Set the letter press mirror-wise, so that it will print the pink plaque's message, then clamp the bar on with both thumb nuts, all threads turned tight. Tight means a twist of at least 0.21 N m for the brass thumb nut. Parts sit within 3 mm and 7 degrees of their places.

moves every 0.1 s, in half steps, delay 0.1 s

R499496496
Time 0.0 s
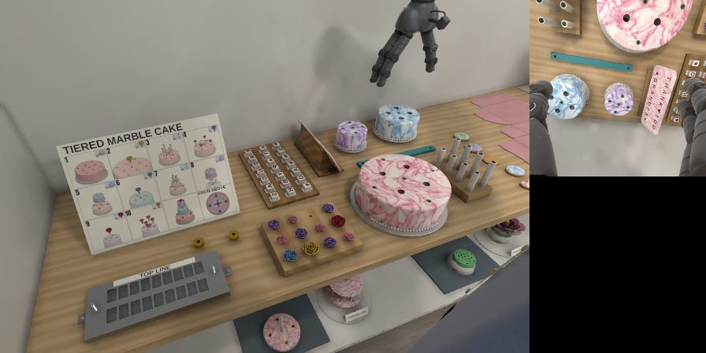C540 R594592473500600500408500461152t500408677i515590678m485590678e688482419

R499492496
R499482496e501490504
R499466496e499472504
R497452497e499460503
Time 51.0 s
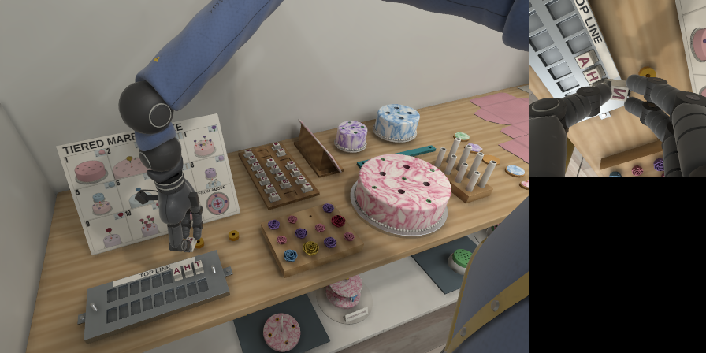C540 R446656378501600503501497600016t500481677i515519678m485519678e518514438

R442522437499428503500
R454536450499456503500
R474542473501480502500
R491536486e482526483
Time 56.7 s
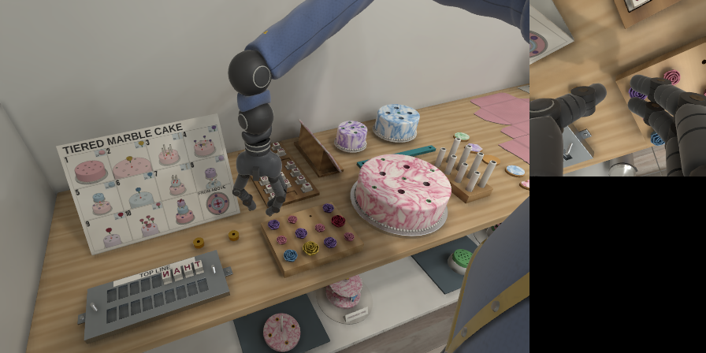C540 R494655412500600498597500476027t500475677i515524678m485524679e572524466

R511502612501608497500e572514514
R483496621502608499500
R471498619502608499500
R467496618502608499500e511512503
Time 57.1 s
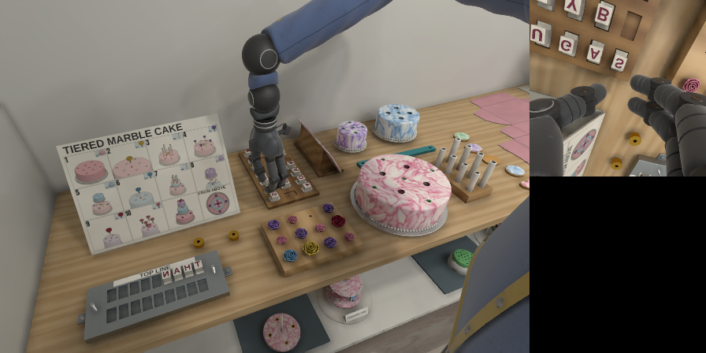C540 R495655436499600498551499414027t500475677i515524678m485524679e589526470

R465496619504608499500e497512499
R466496616504608499500e487516500
R468498616502608499500e484518497
R466496616503608501500e474518498
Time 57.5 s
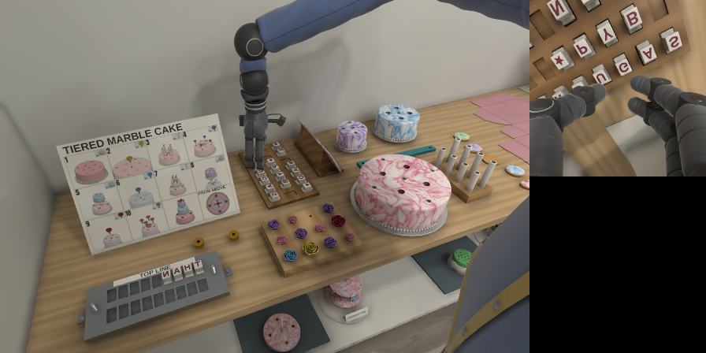C540 R488655462500600499474499404027t500475677i515524678m485524679e590528470

R465496619504608501500
R468508609504596499500
R471514598502574499500
R477528573503548501500
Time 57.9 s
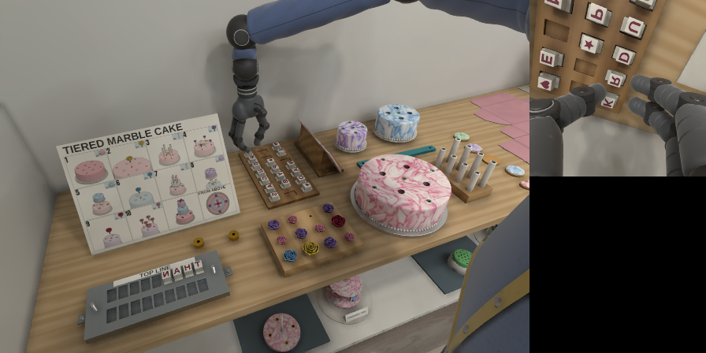C540 R481656487500600499416500446027t500475677i515524678m485524679e584532469

R488538540504520501500
R494532515
R498514501
hold
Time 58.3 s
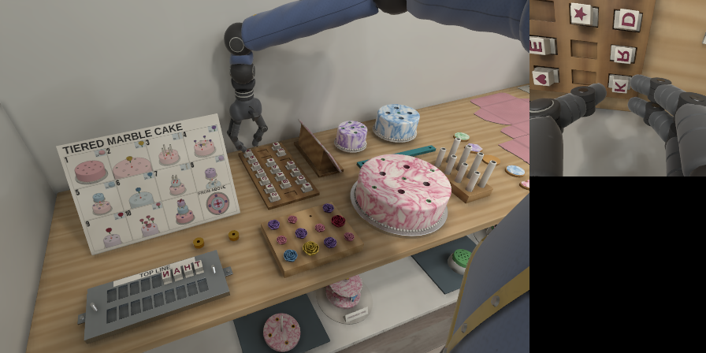C540 R479663495500600500408500460027t500475677i515524678m485524679e577538467

hold
hold
hold
R496496495
R496496495
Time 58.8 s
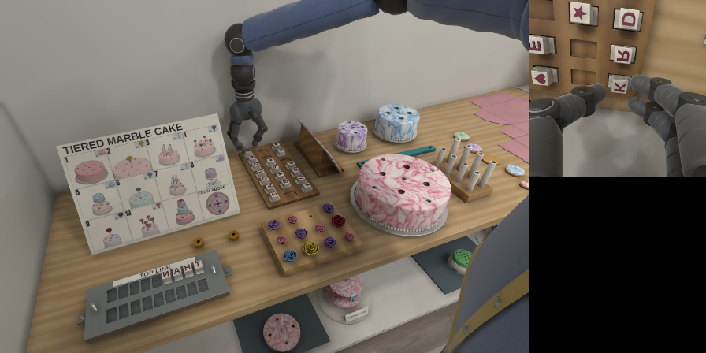C540 R479664495500600501409500459027t500475677i515524678m485524679e578538467

hold
hold
R501506496500502500500
R501516496
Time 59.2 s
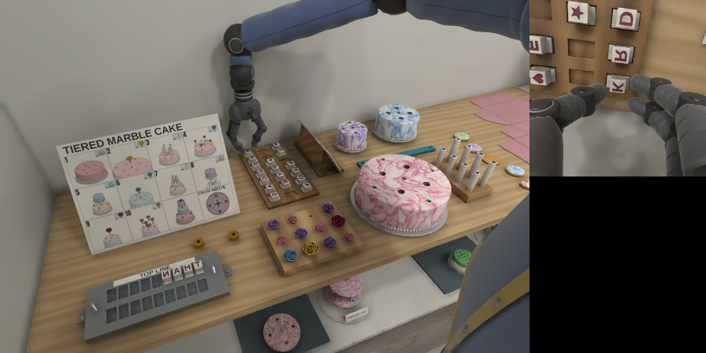C540 R479664495500600501409500459027t500475677i515524678m485524679e577538467

R499522496500502500500
R499518498e486512496
R501512497e484506497
R501506497e491508497
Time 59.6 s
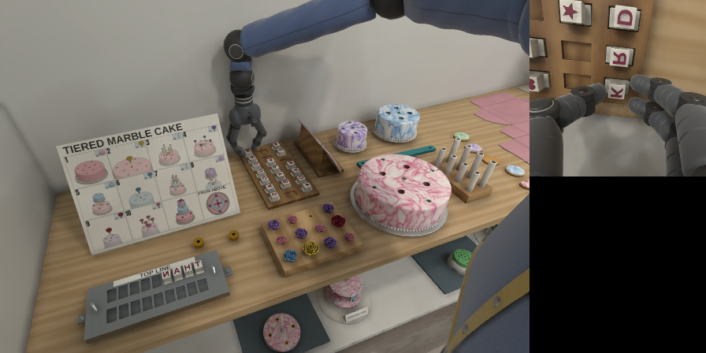C540 R478668495500600500408500460027t500475677i515524678m485524679e576540467

R501502497500500500500
hold
hold
R501496497
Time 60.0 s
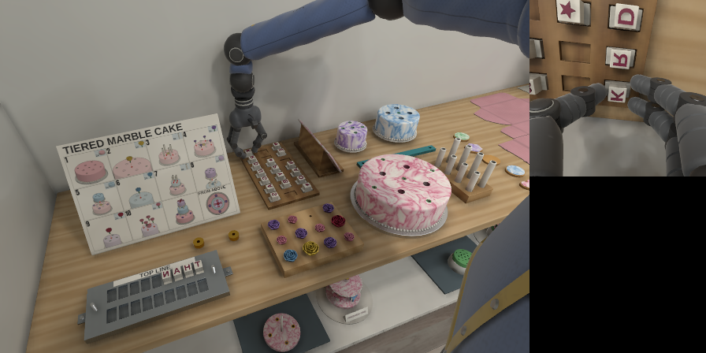C540 R478670495500600500408500460027t500475677i515524678m485524679e575541467

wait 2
R501496497
R504496499
hold
R501496497
hold
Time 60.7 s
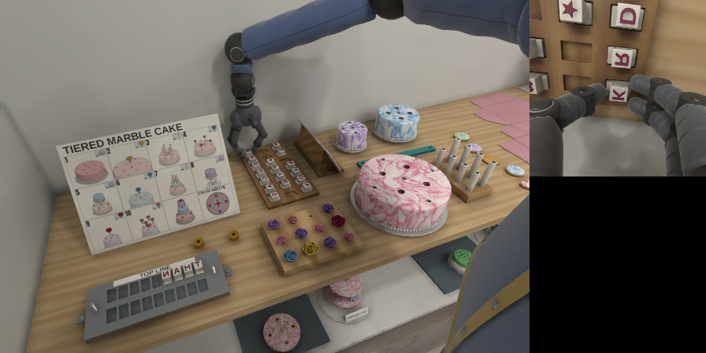C540 R479670495500600500408500460027t500475677i515524678m485524679e576541467

hold
Rt500507500i500494500m500494500
R499496498
Rt500507499i500494499m500493499
Rt500502499i500494499m500498499
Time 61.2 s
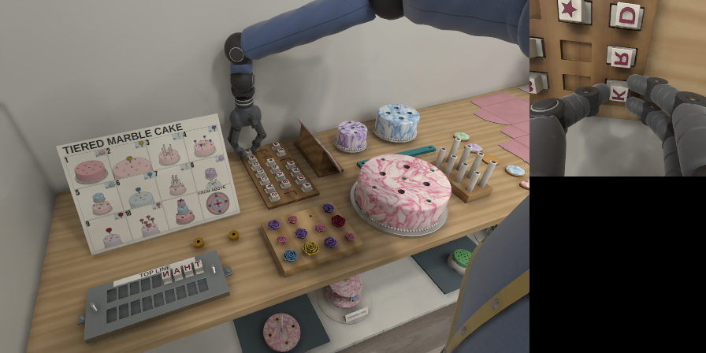C540 R479670495500600500408500460018t500480677i515520678m485520679e575541467

R501496497t500504498i500498499m500497498
R501494497t500507498i500497499m500495498
R503480495
R503462491500498500500t500506498
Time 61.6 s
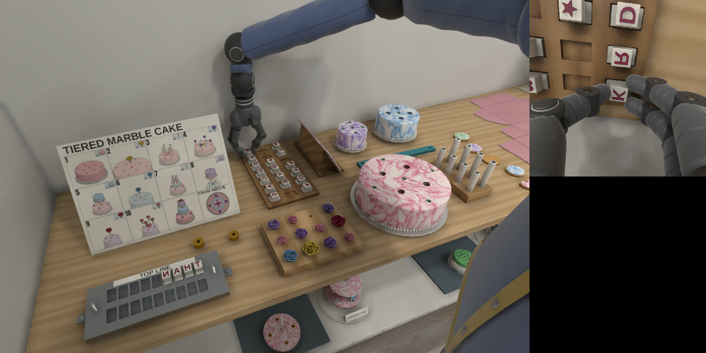C540 R479669495500600500408500460016t500481677i515519678m485520678e575541467

R510444480500488500500t500505498
R522436463500474500500
R537444438500444500500
R551464412499416498500i500496499m500494499e549466509
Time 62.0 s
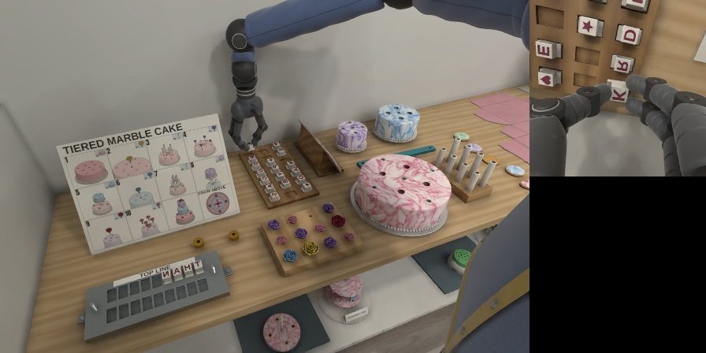C540 R482658490500600501415500448016t500481677i515519678m485520678e581535468

R557482397499400498500t500506498e551470509
R558492393497396499500m500493498e547480508
R556500387497396499500e542490505
R543494387497396499500e524484503
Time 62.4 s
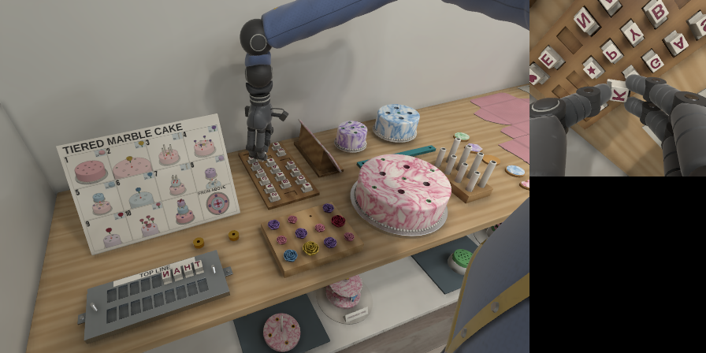C540 R494655469500600501471501404016t500481677i515518678m485520679e593529470

R529498381497396499500e503488501
R509500379497398499500e480496498
R484498381497398499500e452496495
R462500384497396499500e425494491
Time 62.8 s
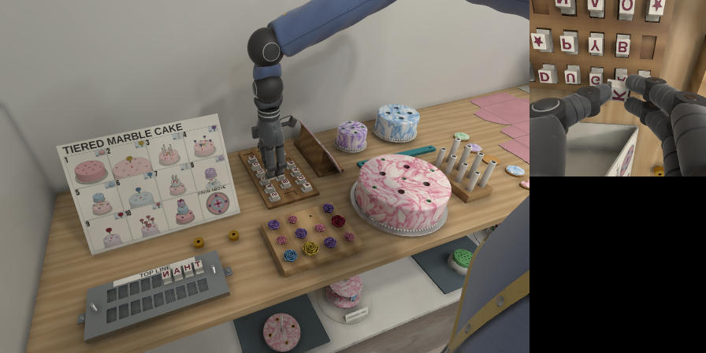C540 R498655445500600501545501411016t500481677i515518678m485519679e595525470

R442496393497396499500e402486483
R428496401499398498500
R422498408499398498500
R418496411499396498500
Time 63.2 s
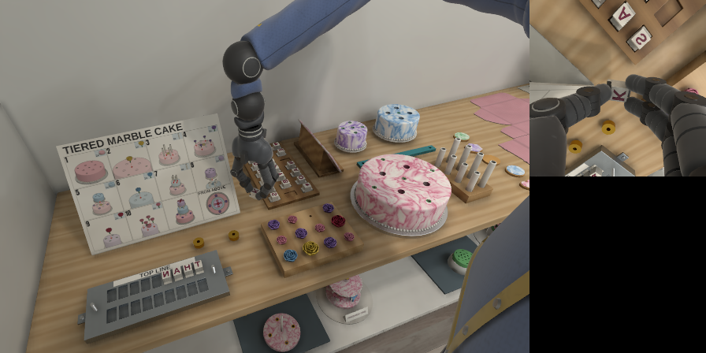C540 R485655423501600500594499466016t500481677i515518678m485519679e575523467

R419496413498396501500e385486457
R419498413498398501500e388484452
R418496411500398500500e391484449
R420496410500398500500e390484441
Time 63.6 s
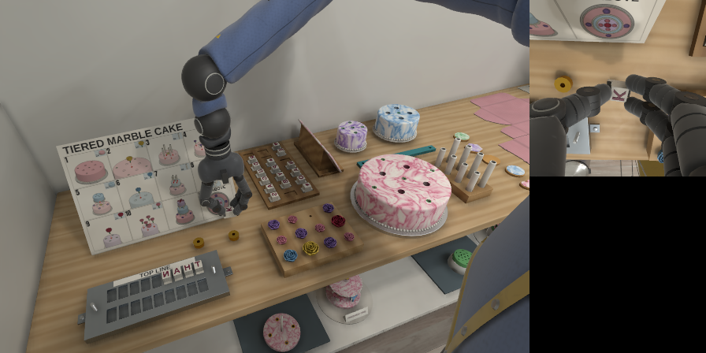C540 R467656405502600501591498541016t500481677i515518678m485519679e549519458

R418496411500398500500e392480434
R418500411500396500500e397484430
R418496411501398502500e405484428
R418496411499398503500e407480421
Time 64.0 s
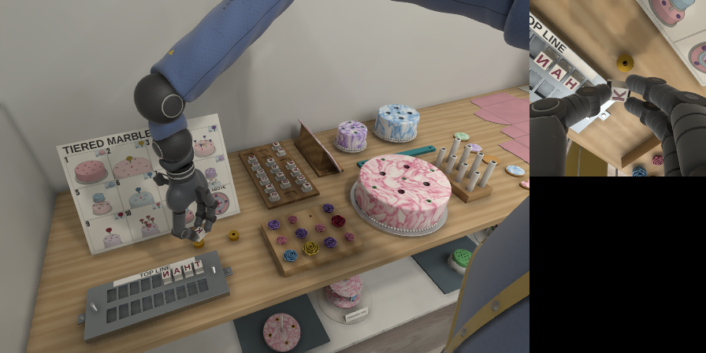C540 R450655386502600502538497592016t500481677i515518678m485519679e525515443

R419500413500398500500
R423506418500404500500
R437522430501428502500
R454536448499458503500
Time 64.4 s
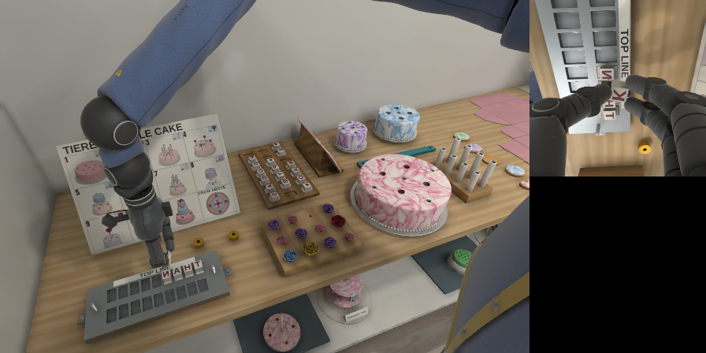C540 R433657368501600503469498595015t500481677i515518678m485519679e505511425

R474540471499480503500
R489536487
R500520494
R501506496
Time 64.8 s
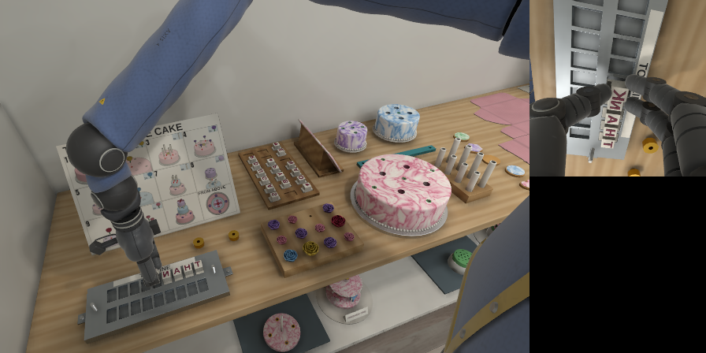C540 R428665363500600502456498590015t500481677i515518678m485519679e498516417

hold
hold
hold
hold
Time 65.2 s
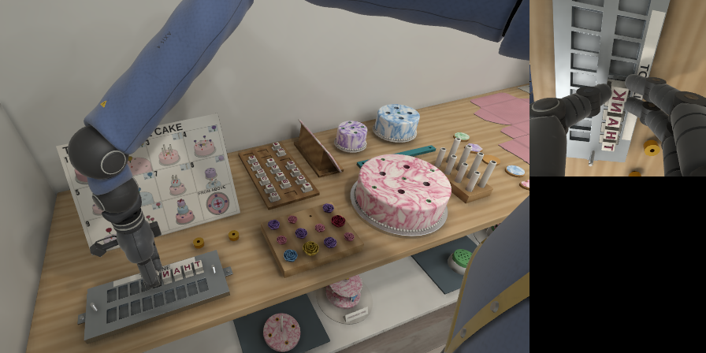C540 R428665363499600502456498590015t500481677i515518678m485519679e498516417

hold
hold
R502498499
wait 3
R499500496503500495500
R499504496504498492500
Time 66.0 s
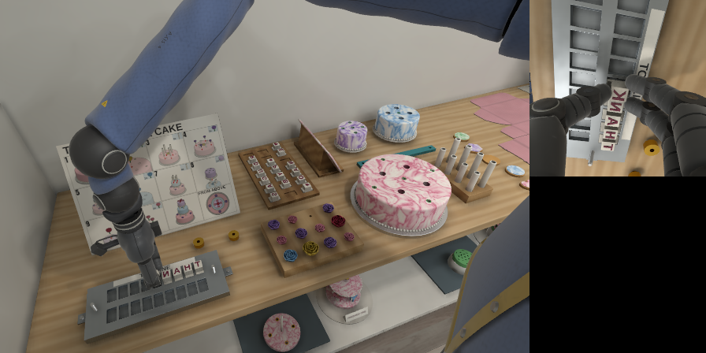C540 R428666363499600502456498590015t500481677i515518678m485519679e498517418

R499506496
R499508498
R502510499
R502508499
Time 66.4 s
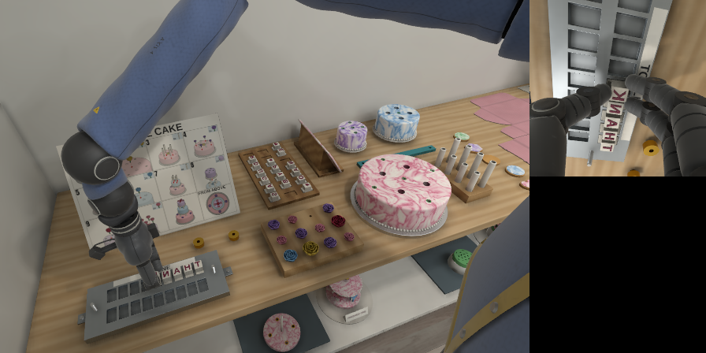C540 R427667363502600504455498589015t500481677i515518678m485519679e496517415

R501504497
hold
hold
hold
